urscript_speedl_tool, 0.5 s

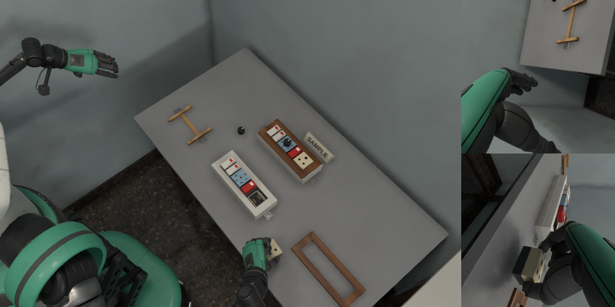R 60 1124 281, 62 68 38, -53 1 85, 25, tips 15 18 125, 16 72 125, 6 44 68, -9 40 61, -21 39 55. L -477 986 822, 1 91 42, -100 0 1, 96, tips 15 12 123, 21 -106 124, 4 -106 125, -13 -107 122, -28 -104 102. Base. Camera 1169, -4 88 47, 100 5 0

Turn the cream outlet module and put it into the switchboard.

speedl(in_tool([-0.049, 0.065, -0.016, 0.50, 0.00, 0.45]), a=5) # right
rq_move(227) # right
set_thumb([0.000, 0.000, 0.000]) # right
set_index([0.000, 0.000, 0.000]) # right
set_middle([0.000, 0.000, -0.006]) # right
set_ring([0.000, 0.000, -0.002]) # right
set_little([-0.001, 0.003, -0.005]) # right
speedl(in_tool([0.000, 0.000, 0.000, 0.00, 0.00, 0.00]), a=5) # left
rq_move(0) # left
set_thumb([0.000, 0.000, 0.000]) # left
set_index([0.000, 0.000, 0.000]) # left
set_middle([0.000, 0.000, 0.000]) # left
set_ring([0.000, 0.000, 0.000]) # left
set_little([0.000, 0.000, 0.000]) # left
set_base([0.000, 0.000, 0.000])
